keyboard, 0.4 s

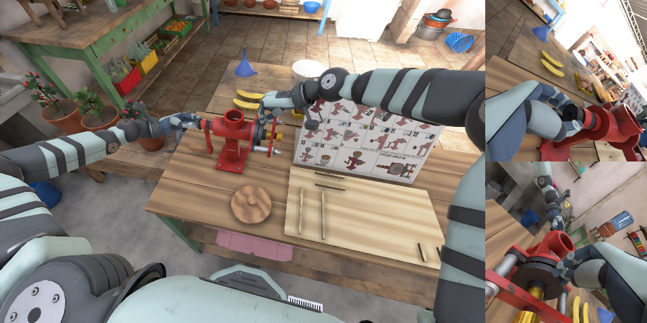R 65 388 417, -23 97 10, -89 -26 38, 0, tips 13 48 101, 21 39 102, 4 37 101, -8 34 51. L -148 437 461, 98 1 -21, -20 -34 -92, 23, tips 13 -23 104, 18 -59 105, 3 -58 105, -11 -54 102. Base. Camera 608, 0 82 58, 100 0 0

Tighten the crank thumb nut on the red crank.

L> x12 thumb -3 31 13 index 0 -19 6 middle -1 -10 3
